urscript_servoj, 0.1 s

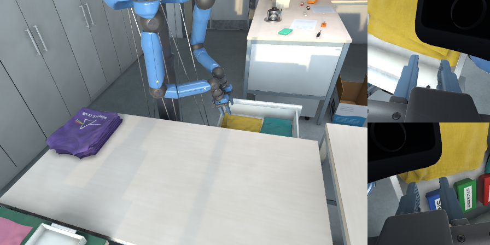R joints -50 -10 101 -7 -71 -60, 335 51 789, 31 19 -93, 88 33 36, 30. L joints -29 -31 116 -14 -69 -38, 297 153 789, 35 6 -93, -88 -33 -35, 30. Torso joints 726. Base. Camera 940 -1015 1713, -52 58 -63, 78 62 -8
servoj([-0.8773, -0.1746, 1.7687, -0.1236, -1.2444, -1.0430]) # right
rq_move(173) # right
servoj([-0.5036, -0.5432, 2.0307, -0.2418, -1.2087, -0.6661]) # left
rq_move(175) # left
set_torso([0.726])
set_base([0.000, 0.000, 0.0000])

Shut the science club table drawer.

servoj([-0.8760, -0.1740, 1.7736, -0.1231, -1.2494, -1.0446]) # right
servoj([-0.4971, -0.5409, 2.0341, -0.2399, -1.2127, -0.6739]) # left
